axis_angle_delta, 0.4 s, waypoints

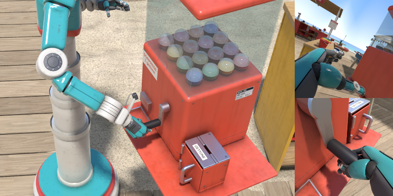R 257 -381 909, 43 59 -69, 58 -76 -29, 0, tips 11 35 79, 14 39 81, 3 25 80, -8 32 81, -18 33 72. L 201 91 1007, 40 -91 -2, -89 -39 -23, 63, tips 10 8 81, 14 -69 82, 3 -70 83, -8 -70 80, -19 -69 68. Camera 104 -1367 2040, 11 70 -71, 99 -11 4

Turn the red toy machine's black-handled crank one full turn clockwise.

right position: -0.8 -0.1 0.0; rotation: -0.92 0.07 -0.40 0.6; gripper: 0.6; thumb: -0.1 -1.4 0.1; index: 0.0 1.3 0.0; middle: -0.1 1.4 0.0; ring: 0.0 1.5 0.1; little: 0.0 1.1 0.0
left position: 0.0 0.1 0.0; rotation: 0.84 0.55 0.03 0.1
